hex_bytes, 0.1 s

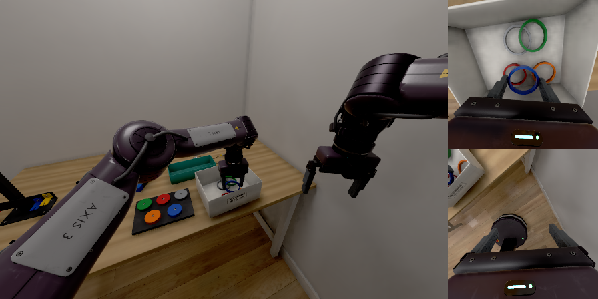R 279 299 286, 0 100 0, 99 0 -11, 110. L 34 458 465, 0 100 0, 97 0 23, 66. Base. Camera 533, 0 52 86, 100 0 0

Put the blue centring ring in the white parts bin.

8008008008008008000007F5809883800800800800800800800
